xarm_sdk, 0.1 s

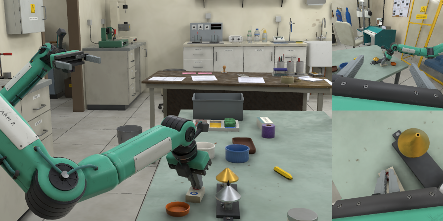R 695 -339 35, 45 22 -86, 43 -90 0, 7. L 550 114 348, 24 -97 -7, -97 -24 -9, 110. Camera 9 -1286 509, 51 83 -22, 85 -53 -1
right.set_servo_cartesian([695.3, -338.6, 35.4, -179.8, -30.3, 25.4])
right.set_gripper_position(51)
left.set_servo_cartesian([549.6, 114.2, 348.4, -128.5, -83.4, -127.6])
left.set_gripper_position(850)

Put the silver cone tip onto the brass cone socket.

right.set_servo_cartesian([695.3, -338.4, 40.2, -179.9, -30.3, 25.4])
right.set_gripper_position(30)
left.set_servo_cartesian([549.7, 114.2, 348.4, -127.9, -83.4, -128.2])
